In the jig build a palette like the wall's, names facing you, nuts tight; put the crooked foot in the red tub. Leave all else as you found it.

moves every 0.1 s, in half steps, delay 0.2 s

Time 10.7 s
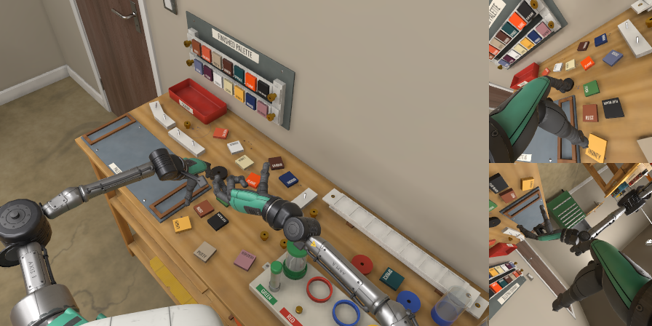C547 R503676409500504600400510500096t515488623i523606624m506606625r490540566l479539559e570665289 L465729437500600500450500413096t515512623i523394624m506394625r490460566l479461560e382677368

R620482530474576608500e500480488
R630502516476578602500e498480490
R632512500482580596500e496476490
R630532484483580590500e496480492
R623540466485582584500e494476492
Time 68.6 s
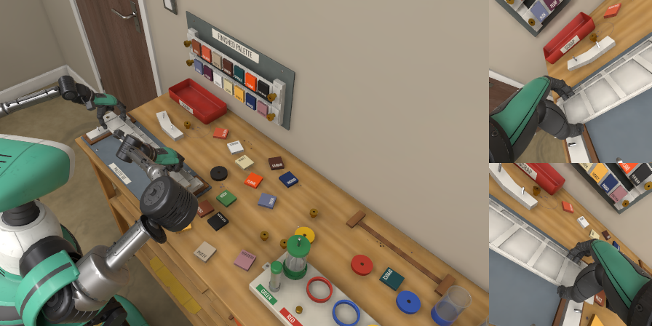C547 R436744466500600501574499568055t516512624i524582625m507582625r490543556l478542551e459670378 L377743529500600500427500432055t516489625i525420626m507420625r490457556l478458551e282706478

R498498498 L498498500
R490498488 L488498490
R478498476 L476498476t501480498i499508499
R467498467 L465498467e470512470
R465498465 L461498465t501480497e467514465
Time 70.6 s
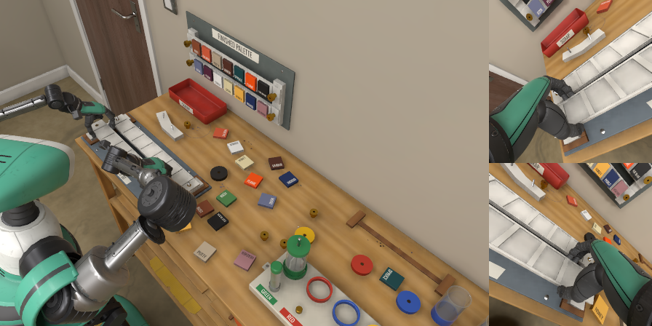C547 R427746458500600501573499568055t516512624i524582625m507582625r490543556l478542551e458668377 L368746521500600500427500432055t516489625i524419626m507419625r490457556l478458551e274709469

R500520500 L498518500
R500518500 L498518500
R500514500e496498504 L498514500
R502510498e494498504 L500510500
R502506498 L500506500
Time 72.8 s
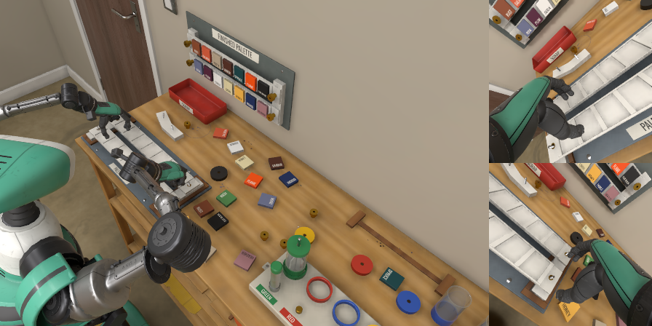C547 R446736442500600501559499581068t515505625i523589625m507588625r490540563l478539558e470670343 L389741512499600500421500439054t515487625i523417626m506418625r490460565l479461559e289705484

R583458429500474500500r500500502l500500501e500552386 L603500450500512500500t500489499i500505500m500505499r500500498l500500499
R585456429500474500500r500500502e492552396 L605500450500512500500t500497500m500503500r499500500l501500500
R583458429498474500500 L603502452500512498500t500493499i500505499m500505499r500500499l501500499
R583456429498474500500 L599498456500510498500t500501500m500501500r500500501l500500501e596484522
R583458429498474498500 L589500459500510498500t500498500i500502500m500501500e588486515
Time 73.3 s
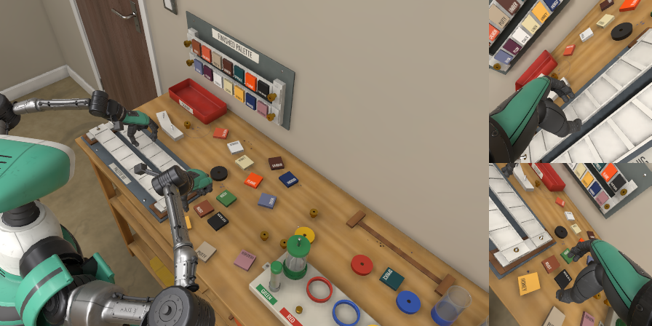C547 R467725424499600501539499592068t515505625i523589625m507588625r490540566l478539560e470683314 L416741499499600500415499448042t515480624i523423626m506423625r490460565l479461559e313701495

R583456429500474498500 L569500467500508500500t500492499i500505500m500504500r500500499l500500499e572486507
R583456429500474498500 L546500477500506500500t499500500i500499500m500500501r500500501l501500500e548494503
R583456429498474500500 L522498490t500495499i500503500m500503500r500500499l501500499
R581458431498474500500 Lt500505500i500499500m500500501r500500501l500500501
R579456435500474498500
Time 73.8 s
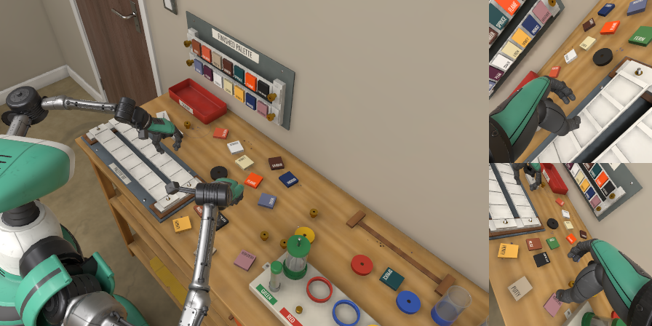C547 R488714405500600501517499598068t515505625i523589625m507588625r490540566l478539560e466692303 L434741491499600499411499454034t515476624i523427625m506426625r490460566l479461559e329699497

R573462439498476498500 Lt500505501m500499500
R557470451498482498500
R537480467498488500500 L500500500
R518490484
R506496494500498498500
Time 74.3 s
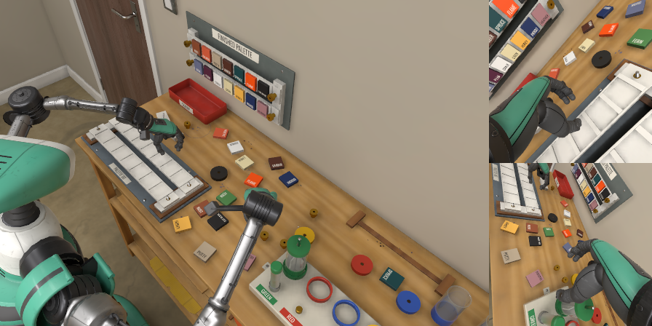C547 R506705390500600500498500600068t515505625i523589625m507588625r490540566l478539560e467692304 L434741491499600499411499454038t515480624i523427625m506427625r490460566l478461560e329699497

R500498500
R498500500500500500500
hold
R500500500 B500499500
B503493500
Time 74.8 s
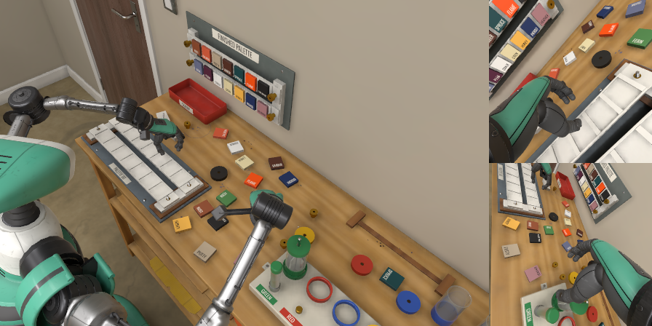C547 R507705389500600500496500600068t515505625i523589625m507588625r490540566l478539560e467692304 L434741491499600499411499454038t515480624i523427625m506426625r490460566l478461560e329699497

B507482500
B512469500
B516457500
B520447499
B523441499
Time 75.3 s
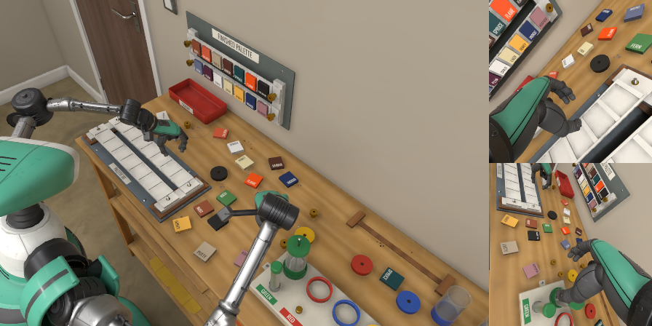C547 R515704385500600500496500600068t515505625i523589625m507588625r490540566l478539560e478692299 L442741487500600499411499454038t515480624i523427625m506426625r490460566l478461560e340699492

B524439500
B523441500
B521445500
B518452499
B515461500
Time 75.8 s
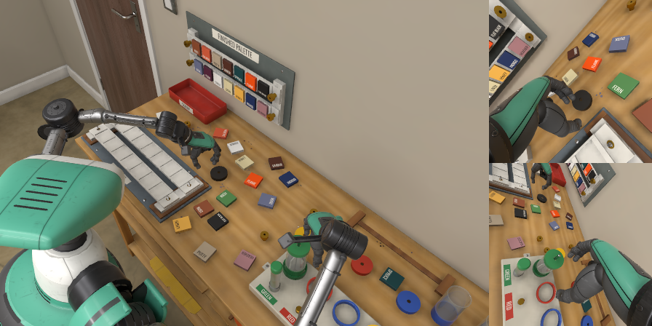C547 R545705370499600500496500600068t515505625i523589625m507588625r490540566l478539560e506692284 L472741472499600499411499454038t515480624i523427625m506426625r490460566l478461560e369699477

B510473500
L494498502500500498500 B505486500
hold
hold
hold
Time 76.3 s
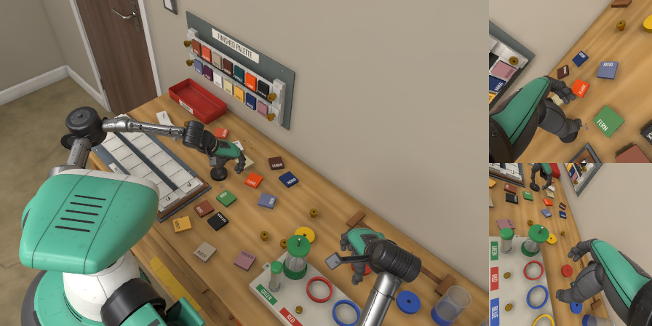C547 R560705362499600500497500600068t515505625i523589625m507588625r490540566l478539560e518692278 L487741464499600500411499454038t515480624i523427625m506426625r490460566l478461560e381699471

hold
hold
hold
hold
hold
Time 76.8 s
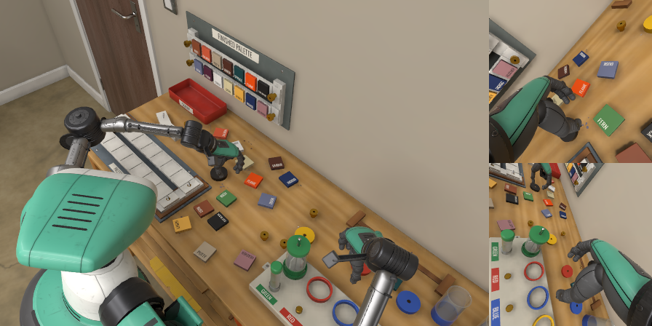C547 R559705362499600500497500600068t515505625i523589625m507588625r490540566l478539560e518692278 L486741465500600500411500454038t515480624i523427625m506426625r490460566l478461560e380699471

hold
hold
L522500490500502500500
L548500479500506500500
L573500465500508500500
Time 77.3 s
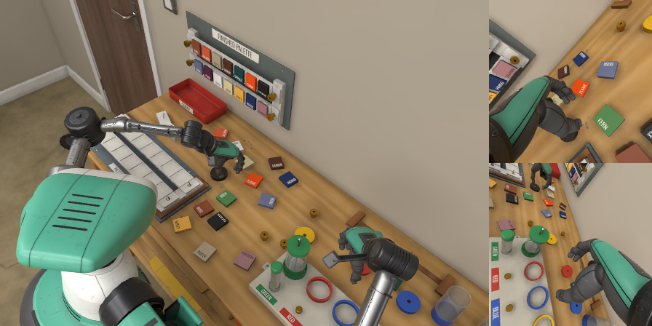C547 R559705362500600500497500600068t515505625i523589625m507588625r490540566l478539560e518692278 L486741465500600500411500454038t515480624i523427625m506426625r490460566l478461560e382699471

L589500459500510500500
L597498454502510500500e596494482
L599498454502510498500e598490474
L601498452500512498500e597492466
L601500452500512498500
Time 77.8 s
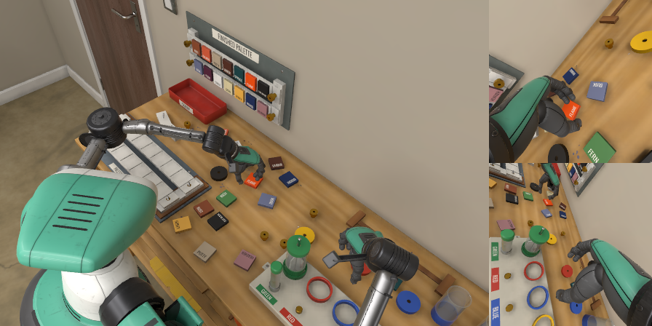C547 R559705362500600500497500600068t515505625i523589625m507588625r490540566l478539560e518692278 L507741455499600500408499461038t515480624i523427625m506426625r490460566l478461560e404698468

L599500454500512498500
L599500454502510498500
L601498454502510498500
L599500454502510498500e589504425
L595502456500510498500e581504417
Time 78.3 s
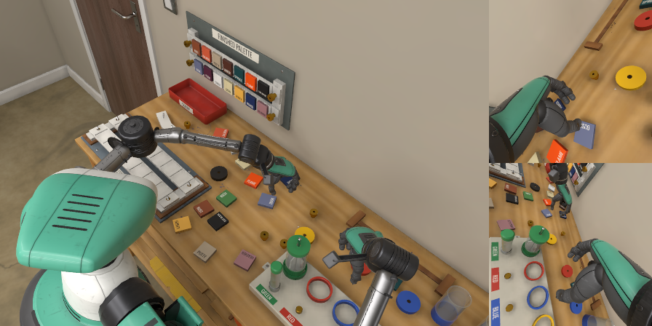C547 R559705362500600500497500600068t515505625i523589625m507588625r490540566l478539560e518692278 L532741444499600500404499471038t515480624i523427625m506426625r490460566l478461560e429699455

L583504463500510498500
L556518475
L528526490502502496500
L508520500
hold
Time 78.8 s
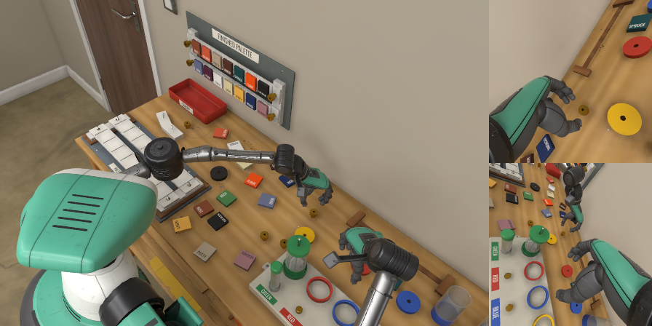C547 R559705362500600500497500600068t515505625i523589625m507588625r490540566l478539560e518692278 L552744434499600500402499478038t515480624i523427625m506426625r490460566l478461560e444701437

hold
hold
L500520500
L498540500500502500500
L498546500
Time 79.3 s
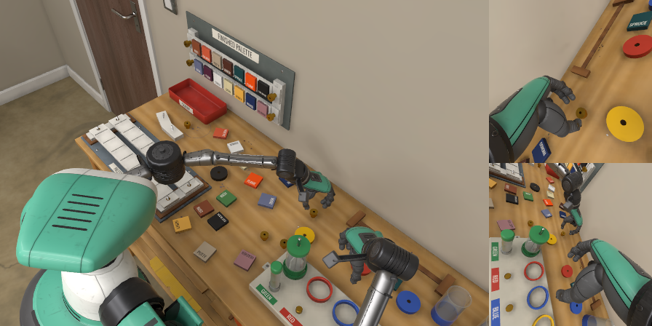C547 R559705362500600500497500600068t515505625i523589625m507588625r490540566l478539560e518692278 L553746434500600500402500478038t515480624i523427625m506426625r490460566l478461560e444702438

L500534502
L500518500
L500506500
L500498500500500500500
Lt500496500i500502500m500503500
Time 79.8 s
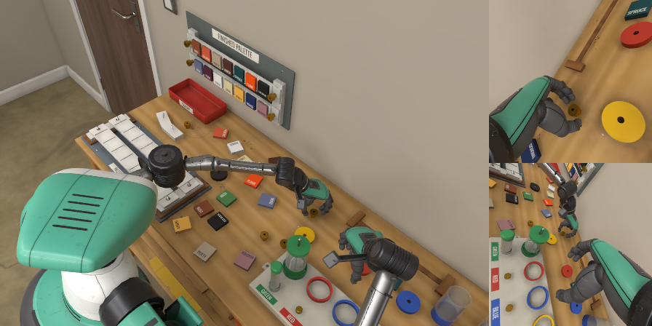C547 R559705362500600500497500600068t515505625i523589625m507588625r490540566l478539560e518692278 L553754435500600500402500479038t515480624i523427625m506426625r490460566l478461560e444706438

Lt500491500i500507500m500508500
L500500500t500488500i500511500m500512500
Lt500496500i500508500m500507500
Lt501492497i500502499m500503498r500500499l500500499
Lt502479492i499506497m500507495r500500497l501500497
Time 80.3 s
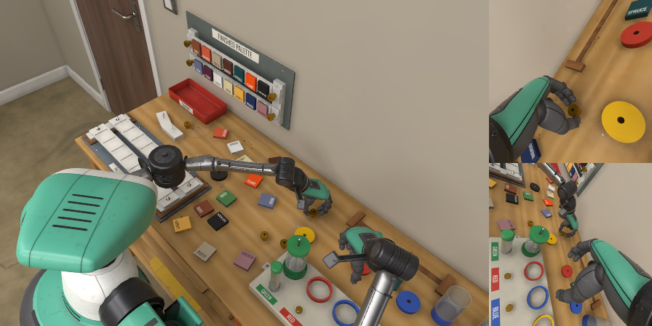C547 R559705362500600500497500600068t515505625i523589625m507588625r490540566l478539560e518692278 L553755435500600500402500479021t515471625i523435625m506436626r490460566l478461560e444706438

Lt504467486i498512495m499513493
Li498515495m499515494r500500497l501499497
L498498498t503470486i498517494m499517493r500500497l501499497
Lt502477491i498514496m500513495r500500497
Lt501480493i498512497m501511496r500500497l500500498
